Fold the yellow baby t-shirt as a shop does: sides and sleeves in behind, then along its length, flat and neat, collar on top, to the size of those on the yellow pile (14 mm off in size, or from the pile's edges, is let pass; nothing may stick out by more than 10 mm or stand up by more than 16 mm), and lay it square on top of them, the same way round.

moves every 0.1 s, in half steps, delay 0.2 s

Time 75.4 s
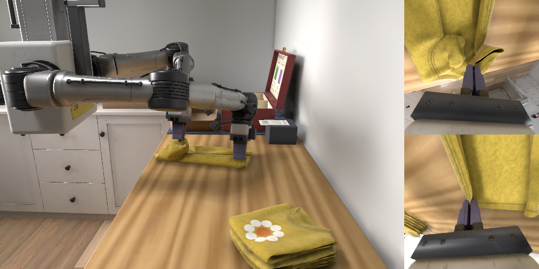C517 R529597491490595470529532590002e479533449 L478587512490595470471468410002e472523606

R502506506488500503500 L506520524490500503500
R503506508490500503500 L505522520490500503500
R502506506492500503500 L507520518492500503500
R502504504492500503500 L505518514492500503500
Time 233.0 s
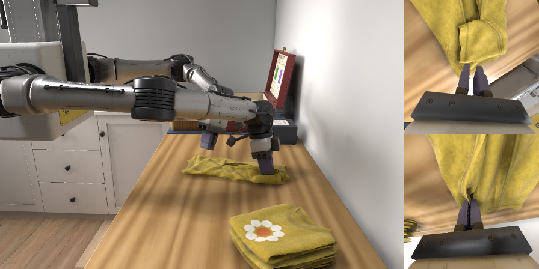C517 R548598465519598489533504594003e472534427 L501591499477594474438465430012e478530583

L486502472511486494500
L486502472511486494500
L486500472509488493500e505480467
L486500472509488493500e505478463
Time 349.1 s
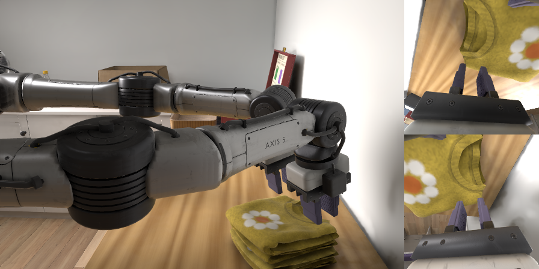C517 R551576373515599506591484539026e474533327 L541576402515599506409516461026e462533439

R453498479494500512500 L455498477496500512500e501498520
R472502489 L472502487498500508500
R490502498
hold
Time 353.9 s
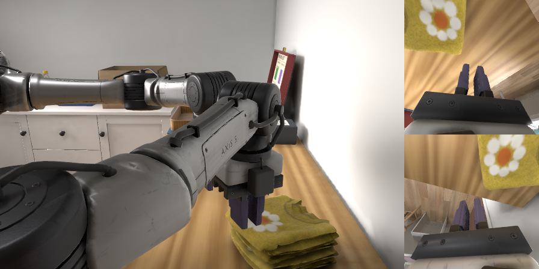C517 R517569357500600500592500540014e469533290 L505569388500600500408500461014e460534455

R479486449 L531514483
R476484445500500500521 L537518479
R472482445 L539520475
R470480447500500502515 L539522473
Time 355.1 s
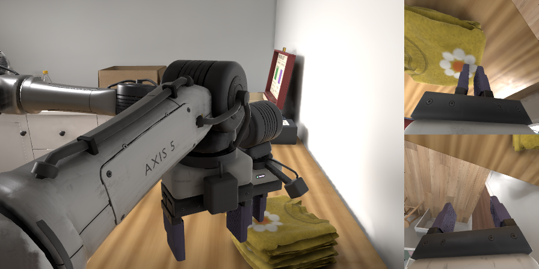C517 R500559331501600500592499540070e455530264 L522581377500600500408500461014e462538432

L500522500
L500520498
L500516500
L500512500
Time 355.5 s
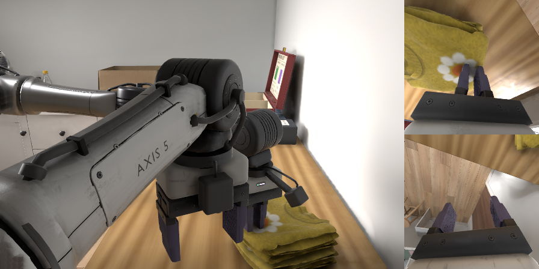C517 R500559330500600500592499540070e455530264 L522585377500600500408500461014e461540432

hold
L498504500
L498504500
hold
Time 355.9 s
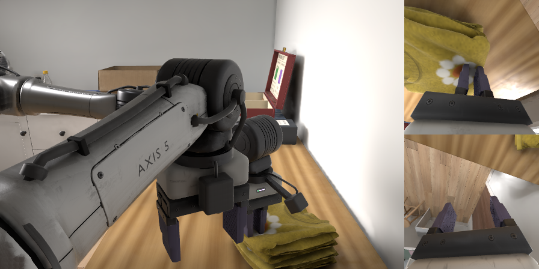C517 R500559330500600500592500540070e455530264 L522587377500600500408500461014e461541432

hold
L500498500
L500490500
L498476500
L496460502500500500506e506474506
R500498500e500492500 L488450506e503470524
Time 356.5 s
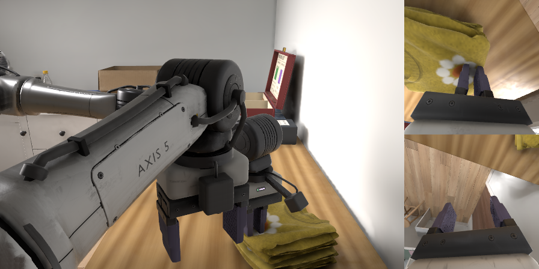C517 R500559330500600500592500540070e455530264 L522586377500600500408500461014e461540432

L474448511500500500513e503476540
L457452519e504482552
L447458522500500502512e498486564
L441464526
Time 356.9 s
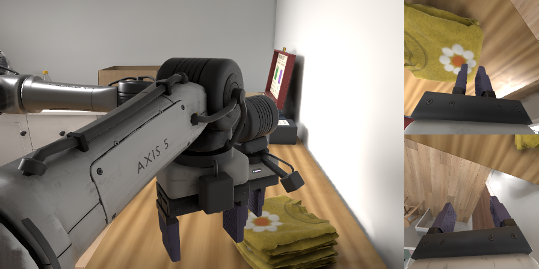C517 R500559330500600500592500540070e455529264 L518576379501600500408501461027e462535440

L439466526500500502509
L439472528
L437474528500500500508
L435478528
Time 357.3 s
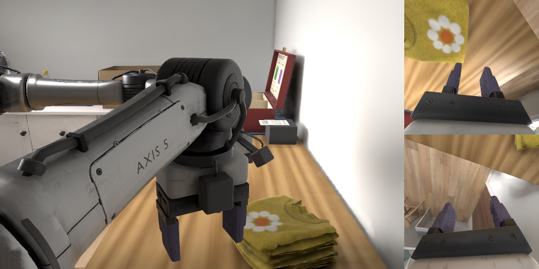C517 R500559330500600500592500540070e455529264 L506568384500600500408500461044e461533453

L435478526500500502507
L435480526e489486546
Re502496500 L435480524500500502506e487466548
L435484522
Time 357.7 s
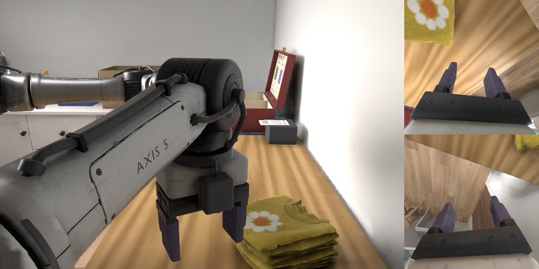C517 R500559330500600500592500540070e455529264 L493563390500600500408500461059e459532464

L437486520500500502504
L443488516
L456490513
L470494509e494492516
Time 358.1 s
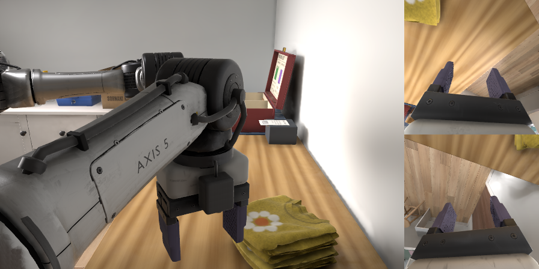C517 R500559330500600500592500540070e455529264 L480560394500600500408500461069e456528472

L482496505e496492510
Le498494504
hold
hold
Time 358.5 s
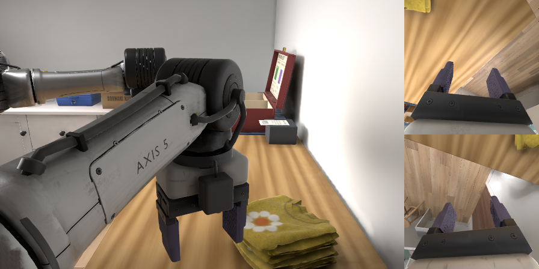C517 R500559330500600500592500540070e455529264 L474559396500600500408500461069e455527474

hold
hold
hold
hold
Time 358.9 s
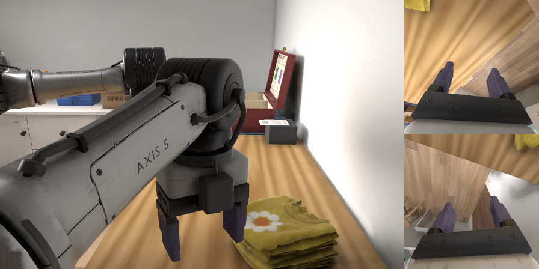C517 R500559330500600500592500540070e455529264 L474559396500600500408500461069e455527474

hold
hold
hold
hold
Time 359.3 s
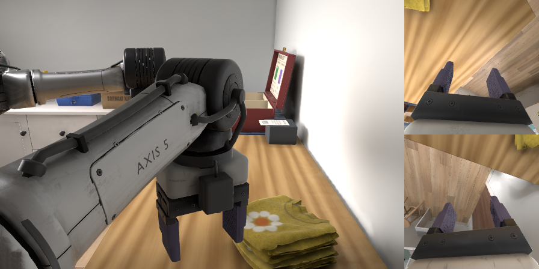C517 R500559330500600500592500540070e455529264 L474559396500600500408499461069e455527474

hold
hold
hold
hold
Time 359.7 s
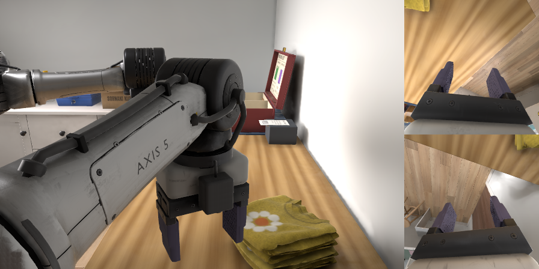C517 R500559330500600500592500540070e455529264 L474559396500600500408499461069e455527474

done
